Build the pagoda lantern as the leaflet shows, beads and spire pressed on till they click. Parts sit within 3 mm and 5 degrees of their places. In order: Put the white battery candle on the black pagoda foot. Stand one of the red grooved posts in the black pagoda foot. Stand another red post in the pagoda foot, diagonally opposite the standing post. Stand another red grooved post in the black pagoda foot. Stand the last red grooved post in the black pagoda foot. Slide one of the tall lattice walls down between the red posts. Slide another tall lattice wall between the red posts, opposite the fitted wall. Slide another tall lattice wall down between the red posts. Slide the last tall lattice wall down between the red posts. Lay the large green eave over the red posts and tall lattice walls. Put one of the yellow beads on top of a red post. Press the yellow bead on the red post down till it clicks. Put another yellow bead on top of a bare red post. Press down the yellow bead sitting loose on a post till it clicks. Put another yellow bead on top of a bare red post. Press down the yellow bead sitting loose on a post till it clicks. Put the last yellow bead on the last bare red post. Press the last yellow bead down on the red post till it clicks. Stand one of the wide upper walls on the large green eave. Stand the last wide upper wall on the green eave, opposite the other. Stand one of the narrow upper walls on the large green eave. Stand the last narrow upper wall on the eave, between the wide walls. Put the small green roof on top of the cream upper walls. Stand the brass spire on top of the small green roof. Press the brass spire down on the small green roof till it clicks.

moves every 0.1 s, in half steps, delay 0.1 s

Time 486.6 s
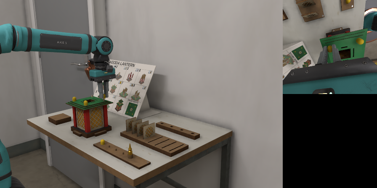C514 R452582576500600500427500432016

hold
hold
R498502499
hold
hold
R498502499500500500511
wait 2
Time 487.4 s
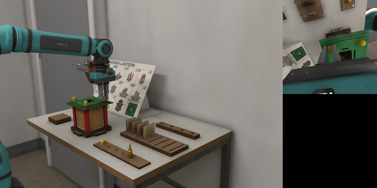C514 R452584575500600500427500432027

hold
hold
hold
R498486499
R498474499
R498464499
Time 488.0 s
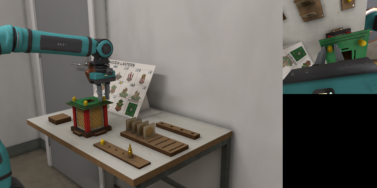C514 R452582576500600500427500432027

R498462499
R498474499
hold
hold
R498498499500500500473
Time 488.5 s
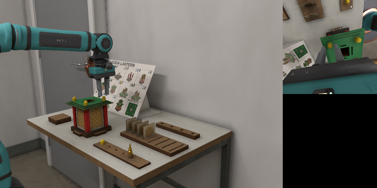C514 R452578576500600500427500432027

hold
hold
hold
hold
R499504497
R499512497
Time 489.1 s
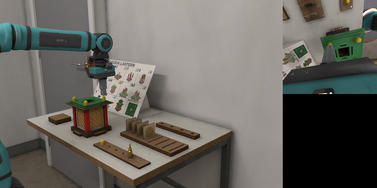C514 R452578576500600500427500432000

R501522498
R500524500
R500526500
R500530500
R500532500
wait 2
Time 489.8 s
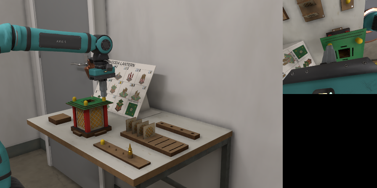C514 R452579576501600500427501432000

R500518500
R498504499
R498482499499502502500
R497462495500504500500
R498458487500514500500
R499472472500526500510
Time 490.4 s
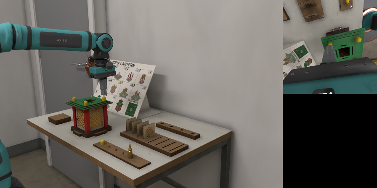C514 R452575575500600500425500434000

R500500456500544500508
R501522439500560500509
R503532427500572500500
R503538421500578500504
R503538421498582499500
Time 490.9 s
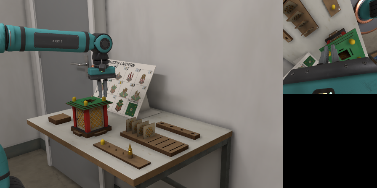C514 R453579563500600500404500472015

R503540419498582499505
R503538419498582499500
R503540419499580497504
R503538421499580497500
R503540421499580497504
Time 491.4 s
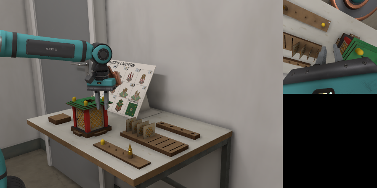C514 R454588546500600500405500532024

R503548425500578500500
R503560432500572500500
R500574448500554500500
R499580464498534499500
R499568483498516499500
